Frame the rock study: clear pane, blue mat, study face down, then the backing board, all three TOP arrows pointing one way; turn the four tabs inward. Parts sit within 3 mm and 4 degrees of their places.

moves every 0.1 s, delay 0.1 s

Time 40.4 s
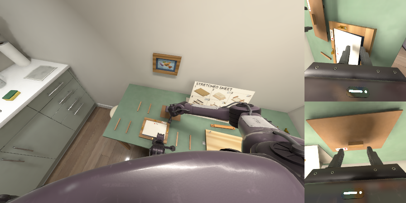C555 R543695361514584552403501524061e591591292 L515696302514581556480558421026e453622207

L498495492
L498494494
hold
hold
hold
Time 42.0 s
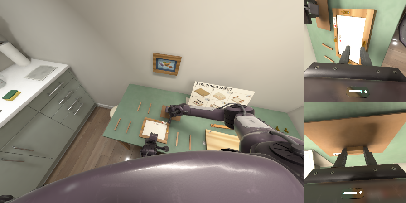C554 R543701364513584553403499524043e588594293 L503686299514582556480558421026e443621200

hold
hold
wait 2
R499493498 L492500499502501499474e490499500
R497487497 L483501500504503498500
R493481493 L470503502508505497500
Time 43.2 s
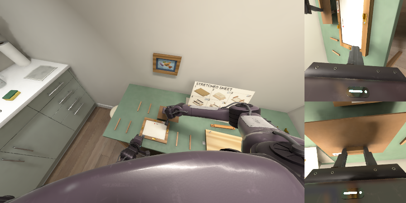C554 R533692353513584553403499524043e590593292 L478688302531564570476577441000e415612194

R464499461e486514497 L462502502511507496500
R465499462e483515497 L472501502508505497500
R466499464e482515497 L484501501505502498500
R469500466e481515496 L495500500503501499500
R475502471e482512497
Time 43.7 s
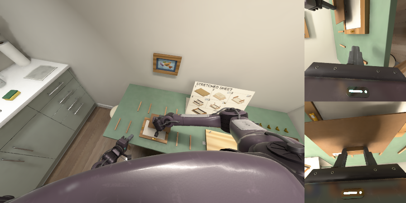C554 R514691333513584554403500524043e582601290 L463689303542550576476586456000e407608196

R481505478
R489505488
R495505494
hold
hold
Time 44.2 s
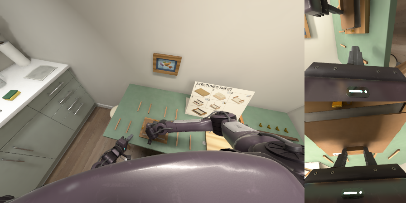C554 R506694324513584553403500524043e577603290 L463689303542550576476587457000e407608196

R501499499
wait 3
L501500499
hold
hold
L501499500
R501500499
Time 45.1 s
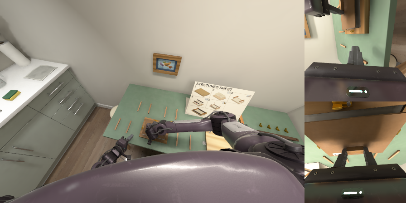C554 R506694324513584553403500524043e577603290 L463689303542550576476587457000e407609196

hold
R501501500500501501500
R501505499499501502500
R501508499498500502500
R501508498
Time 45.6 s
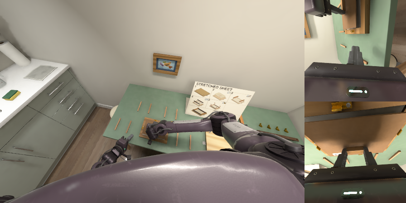C554 R507696324511585552403498524043e577604290 L463689303542550576476587457000e407609196

R501505499500500501500
R501503499500500501500
R501501500500500500500
R501501499501500499500
R501501499501500498500
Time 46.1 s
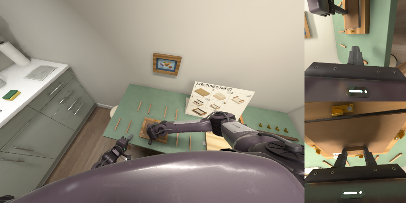C554 R507698324511585552403498524043e576604290 L463689303542550576476587457000e407609196

R500501499501500498500
R500501499501500499515
R501501499
hold
hold
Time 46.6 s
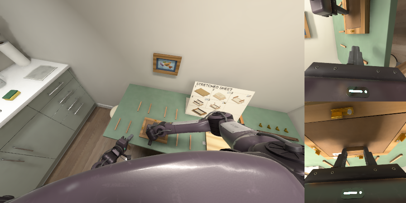C554 R507699324513584553403499524043e575604290 L463689303542550576476587457000e407609196

hold
hold
hold
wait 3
R500495498
R501489497 L502500499
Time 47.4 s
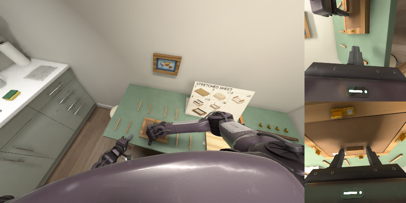C554 R507698324513584553403499524058e575604290 L463689303542550576476587457000e407609196

R505486495497500500500 L506501500
R511485493492500502460 L512503501
R520490491486500504500e527505476 L522507502
R529496491481500505500e525507471 L529511504
R535500491478500505500 L528511505
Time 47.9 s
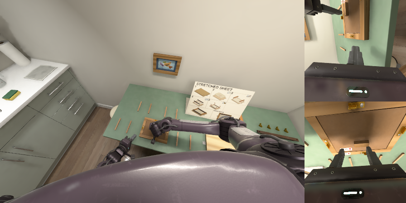C554 R515693321508593536403499524058e587606280 L472693305542550576476587457000e413613198

R537502491477500505500 L520510504499500501500
R533504491479500504500 L510506503
R524504492483500504500 L503503501
R514503495489500503500
R508503496494500501500
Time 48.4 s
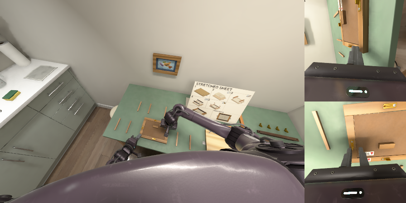C554 R530695317500600502403499524018e591607274 L477696306542551575475586456000e417616200

hold
hold
hold
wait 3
R499500500 L499500499
hold
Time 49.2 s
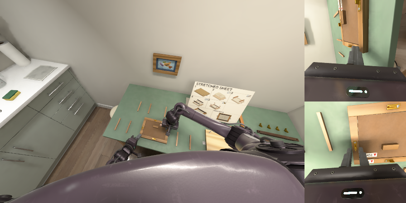C554 R530695316500600500403500524018e591607275 L477696306542551575475586456000e417616200

hold
hold
R500503499 L500501499
R500506498 L500503499
R500509498 L500505499501500499500
R500509499500500500482 L500505499
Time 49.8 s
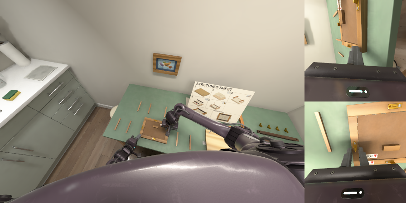C554 R530698316500600500403500524018e590607275 L477698306542550576476587456000e418616201

R500505499 L500504499
hold
R499500499500497500500
R499500499500491500500
R497499499500478500500
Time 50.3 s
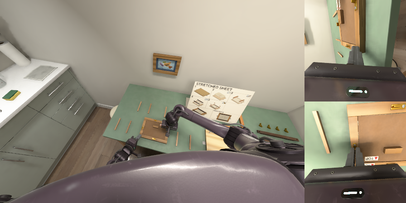C554 R530700316500600500402500518002e590607275 L477699306542549576476587457000e419616202

R495499499500465500500
R494499498500459500500
R494499498500456500500
R494499496500456500500e499490516
R495499496500456500500
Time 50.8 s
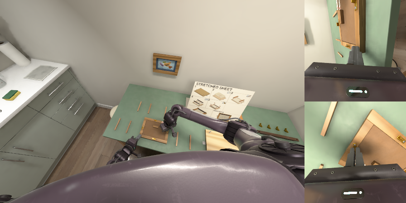C554 R527699316500600500416500446002e589603282 L477699306542549576476587457000e418616201

R496499495499456500500
R497499494499457500500
R498499495500463500500
R499499495500471500516
R499499497500484500500
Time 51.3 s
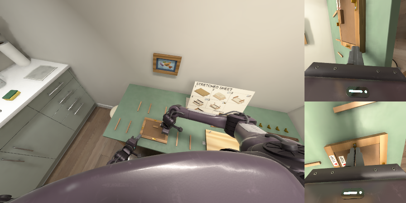C554 R526699313500600500473500404002e590599287 L477699306542549576476587457000e419616201

hold
R500499499500499500500
hold
hold
hold
